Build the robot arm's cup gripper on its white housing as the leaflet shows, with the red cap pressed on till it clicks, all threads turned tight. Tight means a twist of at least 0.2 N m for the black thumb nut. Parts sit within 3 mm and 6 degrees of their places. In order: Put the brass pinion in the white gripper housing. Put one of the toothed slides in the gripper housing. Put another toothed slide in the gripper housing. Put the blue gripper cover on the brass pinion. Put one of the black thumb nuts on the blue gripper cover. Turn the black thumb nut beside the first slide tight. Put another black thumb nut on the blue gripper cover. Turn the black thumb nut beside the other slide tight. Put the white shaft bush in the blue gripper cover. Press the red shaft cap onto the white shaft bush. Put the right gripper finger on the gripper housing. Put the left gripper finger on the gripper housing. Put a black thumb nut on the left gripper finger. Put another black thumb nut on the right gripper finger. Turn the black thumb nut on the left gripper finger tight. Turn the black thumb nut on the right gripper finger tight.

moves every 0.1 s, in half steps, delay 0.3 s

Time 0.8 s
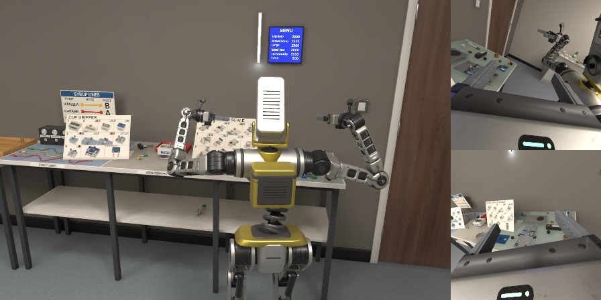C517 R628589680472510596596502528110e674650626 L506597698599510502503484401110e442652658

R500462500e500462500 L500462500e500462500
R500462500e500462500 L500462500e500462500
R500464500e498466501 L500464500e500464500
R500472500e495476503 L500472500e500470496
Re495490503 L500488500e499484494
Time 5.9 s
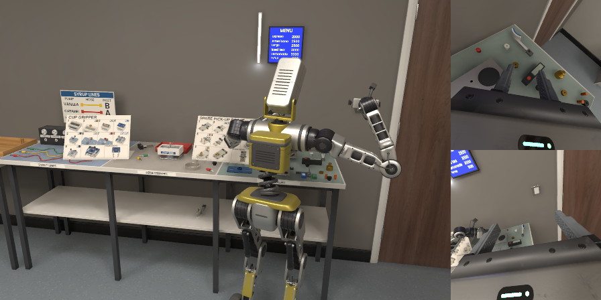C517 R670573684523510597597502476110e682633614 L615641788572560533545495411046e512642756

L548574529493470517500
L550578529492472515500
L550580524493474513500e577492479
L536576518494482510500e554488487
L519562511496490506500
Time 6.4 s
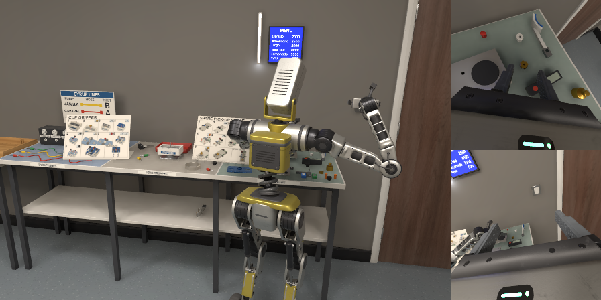C517 R670573684523510597597502476110e682633614 L627660796551573546568498427046e531643754

L505536506498494501500
hold
hold
hold
L508512512
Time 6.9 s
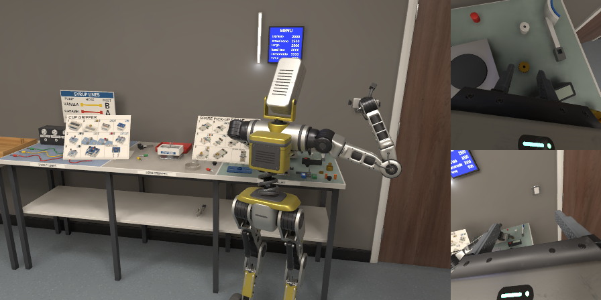C517 R670572684523510597597502477110e682633614 L634675800540578549577500436046e544642751

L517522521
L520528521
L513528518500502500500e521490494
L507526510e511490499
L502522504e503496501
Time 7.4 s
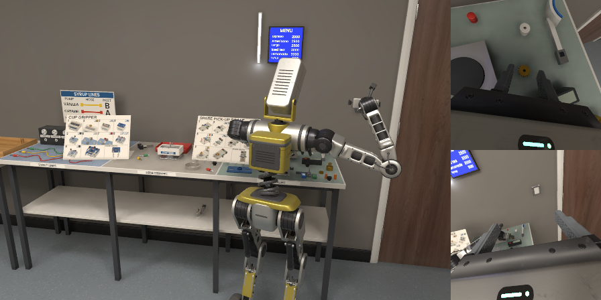C517 R670573684523510597597502477110e682633614 L636678803540578548577500436046e546641750

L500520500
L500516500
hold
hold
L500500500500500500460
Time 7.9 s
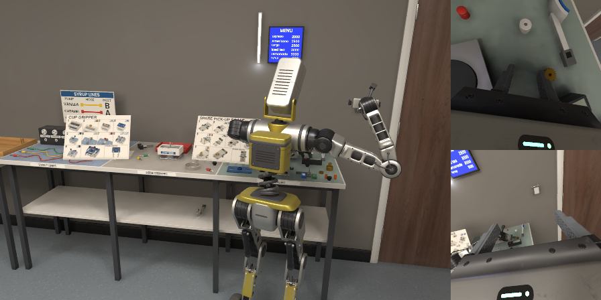C517 R670573684523510597597502477110e682633614 L637685805541578548577500436046e549640749

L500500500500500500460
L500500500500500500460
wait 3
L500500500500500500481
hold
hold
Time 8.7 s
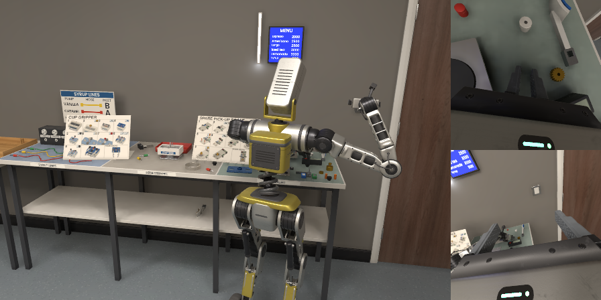C517 R670573684523510597597502477110e682633614 L637685805541578548577500436004e549640749

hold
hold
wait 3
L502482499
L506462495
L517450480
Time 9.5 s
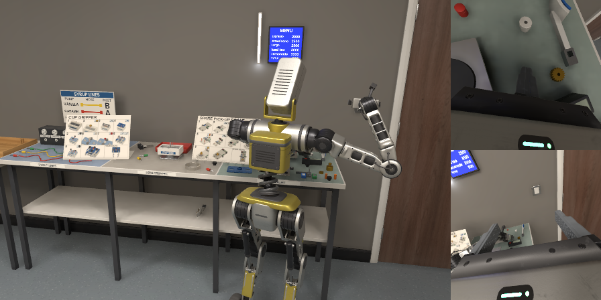C517 R670573684523510597597502477110e682633614 L637685805541578548577500436000e549640749

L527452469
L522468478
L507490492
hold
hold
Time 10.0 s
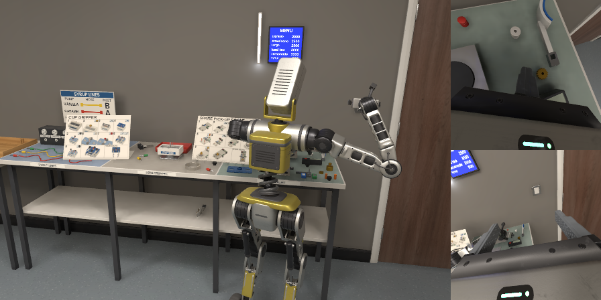C517 R670573684523510597597502477110e682633614 L642675800541578548576500435000e551637749

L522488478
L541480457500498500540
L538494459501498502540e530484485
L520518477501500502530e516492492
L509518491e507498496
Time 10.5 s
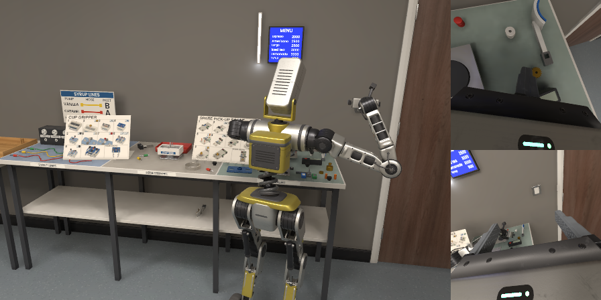C517 R670572684523510597597502477110e682633614 L645673797541578548576499436000e553636749

L503508496
hold
hold
hold
hold
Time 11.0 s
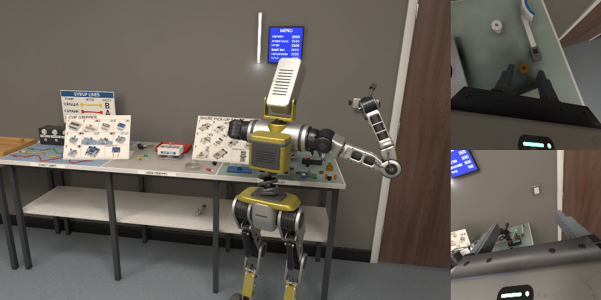C517 R670573684523510597597502477110e682633614 L649675792540578548577500436046e557634746

L509506513
L519514524
L517524521
L510532511499500498500e518494487
L503532505e510498493
L501526502
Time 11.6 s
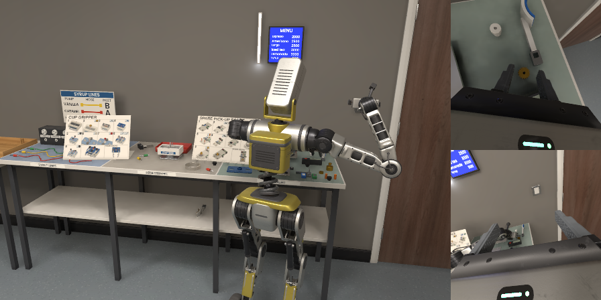C517 R670573684523510597597502477110e682633614 L651677796540578548577500436046e561633744

L502522499
L502516499
L500508500
hold
hold
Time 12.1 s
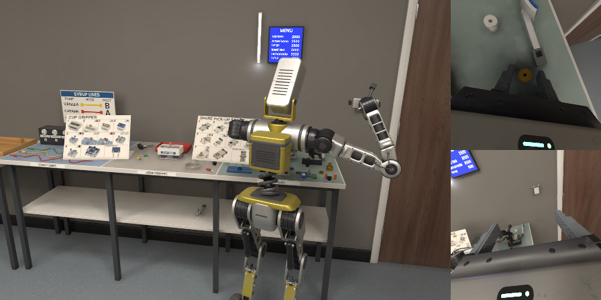C517 R670573684523510597597502477110e682633614 L652684797541578548577500436046e564632741

L500500500500500500460
L500500500500500500460
L500500500500500500469
hold
hold
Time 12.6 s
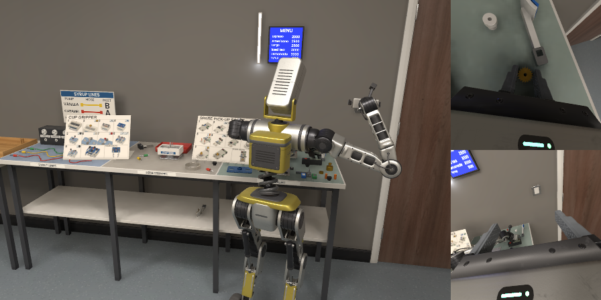C517 R670573684523510597597502477110e682633614 L652685797540578548577500436025e564633741

hold
L500474500
L496446500
L472428498500496500500
L443424497500494500500
L419432496500494500500
L408442495500492500500
